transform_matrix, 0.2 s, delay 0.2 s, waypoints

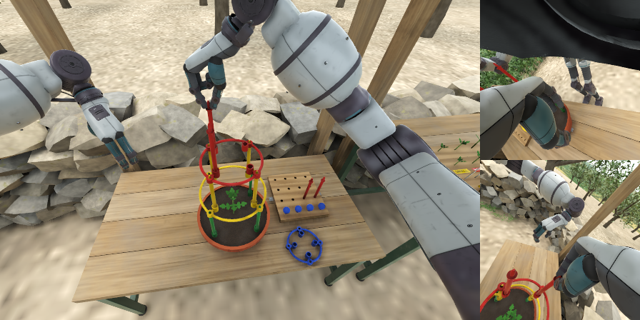R 614 114 637, 0 0 -100, 20 98 0, 0, tips 21 46 153, 24 70 154, 9 55 79. L 546 393 483, -2 -1 -100, 60 80 -2, 56, tips 22 -19 153, 33 -96 154, 9 -96 154. Head 3 46. Camera 136 4 909, 70 4 -72, 5 -100 0
right matrix: -0.981 0.196 -0.004 0.614 0.196 0.981 0.005 0.114 0.005 0.004 -1.000 0.637; gripper: 0.000; thumb: 0.021 0.046 0.153; index: 0.024 0.070 0.154; middle: 0.009 0.055 0.079
left matrix: -0.803 0.595 -0.017 0.546 0.596 0.803 -0.012 0.393 0.007 -0.020 -1.000 0.483; gripper: 0.056; thumb: 0.022 -0.019 0.153; index: 0.033 -0.096 0.154; middle: 0.009 -0.096 0.154
head: 0.051 0.801

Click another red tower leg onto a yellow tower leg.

right matrix: -0.979 0.201 -0.005 0.614 0.201 0.979 0.004 0.113 0.006 0.003 -1.000 0.617; thumb: 0.022 0.054 0.151; index: 0.025 0.063 0.152; middle: 0.009 0.054 0.079
left matrix: -0.803 0.595 -0.018 0.546 0.595 0.803 -0.012 0.393 0.008 -0.020 -1.000 0.482; gripper: 0.057; thumb: 0.022 -0.020 0.153; index: 0.033 -0.096 0.155
